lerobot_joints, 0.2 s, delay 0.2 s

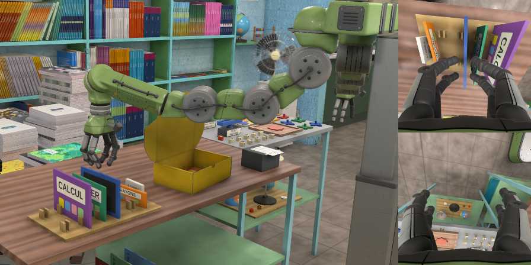R joints 72 65 -9 49 131 133 -31, 275 -783 163, 0 0 -100, 0 100 0, 126, tips 18 -74 147, 18 74 147, -18 74 147, -18 -74 147. L joints 24 47 27 32 130 134 9, 629 438 173, 0 0 -100, 13 99 0, 23, tips 18 20 147, 18 -19 147, -18 -19 147, -18 19 146. Torso joints 718. Base. Camera -445 1568 675, 52 -82 -25, -84 -55 4
{"right_j1.pos": 71.8, "right_j2.pos": 65.3, "right_j3.pos": -8.9, "right_j4.pos": 48.7, "right_j5.pos": 131.0, "right_j6.pos": 133.1, "right_j7.pos": -30.8, "right_grip.pos": 100, "right_thumb_x.pos": 18.4, "right_thumb_y.pos": -73.8, "right_thumb_z.pos": 146.7, "right_index_x.pos": 18.4, "right_index_y.pos": 73.6, "right_index_z.pos": 146.7, "right_middle_x.pos": -18.4, "right_middle_y.pos": 73.6, "right_middle_z.pos": 146.7, "right_ring_x.pos": -18.4, "right_ring_y.pos": -73.6, "right_ring_z.pos": 146.7, "left_j1.pos": 23.8, "left_j2.pos": 46.8, "left_j3.pos": 27.1, "left_j4.pos": 32.2, "left_j5.pos": 130.1, "left_j6.pos": 134.4, "left_j7.pos": 8.8, "left_grip.pos": 18, "left_thumb_x.pos": 18.4, "left_thumb_y.pos": 19.5, "left_thumb_z.pos": 146.8, "left_index_x.pos": 18.4, "left_index_y.pos": -19.2, "left_index_z.pos": 146.7, "left_middle_x.pos": -18.4, "left_middle_y.pos": -19.2, "left_middle_z.pos": 146.8, "left_ring_x.pos": -18.4, "left_ring_y.pos": 19.0, "left_ring_z.pos": 146.4, "t1.pos": 717.7, "forward.pos": 0.0, "left.pos": 0.0, "turn_left.pos": 0.0}

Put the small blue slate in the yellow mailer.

{"right_j1.pos": 71.7, "right_j2.pos": 65.3, "right_j3.pos": -8.8, "right_j4.pos": 48.8, "right_j5.pos": 130.9, "right_j6.pos": 133.2, "right_j7.pos": -30.9, "right_grip.pos": 100, "right_thumb_x.pos": 18.4, "right_thumb_y.pos": -73.8, "right_thumb_z.pos": 146.7, "right_index_x.pos": 18.4, "right_index_y.pos": 73.6, "right_index_z.pos": 146.7, "right_middle_x.pos": -18.4, "right_middle_y.pos": 73.6, "right_middle_z.pos": 146.7, "right_ring_x.pos": -18.4, "right_ring_y.pos": -73.6, "right_ring_z.pos": 146.7, "left_j1.pos": 24.0, "left_j2.pos": 47.3, "left_j3.pos": 25.4, "left_j4.pos": 32.7, "left_j5.pos": 131.5, "left_j6.pos": 132.8, "left_j7.pos": 10.7, "left_grip.pos": 18, "left_thumb_x.pos": 18.4, "left_thumb_y.pos": 19.7, "left_thumb_z.pos": 146.8, "left_index_x.pos": 18.4, "left_index_y.pos": -19.3, "left_index_z.pos": 147.0, "left_middle_x.pos": -18.4, "left_middle_y.pos": -19.3, "left_middle_z.pos": 147.0, "left_ring_x.pos": -18.4, "left_ring_y.pos": 19.3, "left_ring_z.pos": 147.1, "t1.pos": 717.6, "forward.pos": 0.0, "left.pos": 0.1, "turn_left.pos": 0.0}
